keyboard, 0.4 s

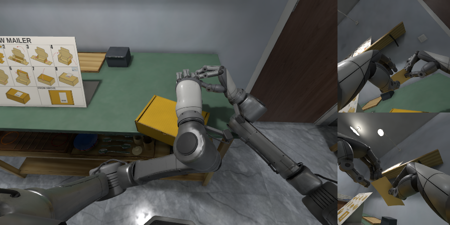R 96 357 463, -94 15 30, -6 -96 29, 0, tips 17 43 134, 18 55 135, 6 53 135, -12 50 131. L 67 344 397, 3 56 83, 10 82 -56, 28, tips 15 -30 134, 25 -74 135, 6 -74 135, -12 -72 131. Base. Camera 561, 0 76 65, 100 0 0

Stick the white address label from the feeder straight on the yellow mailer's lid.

R> index 1 2 1 ring 0 -3 -2 L> d1 f7 w20 q1 l1 x17 thumb 1 -7 -2 index 0 6 -1 middle 0 3 -1 ring 0 1 0
